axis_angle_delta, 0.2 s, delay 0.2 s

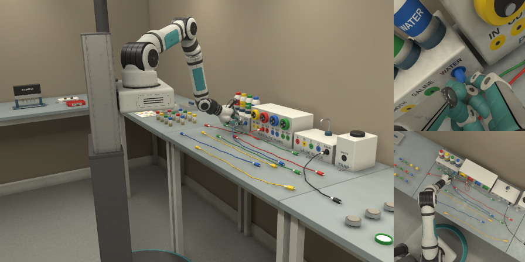R 626 392 60, 87 8 -49, -48 -8 -87, 21, tips 0 30 91, 12 10 145, -4 -10 127, 7 -12 110, -6 15 142. Base. Camera -125 -1477 578, 25 93 -27, 96 -27 -3

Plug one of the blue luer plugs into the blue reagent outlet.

position: 0.6 0.1 0.0; rotation: 0.54 -0.84 -0.04 1.2; gripper: 3.1; thumb: 0.0 -0.3 0.9; index: -0.4 -1.3 0.2; middle: -0.9 -0.8 -1.7; ring: 0.6 -0.5 -1.6; little: 0.3 -1.5 0.3
base: 0.0 0.0 -0.1
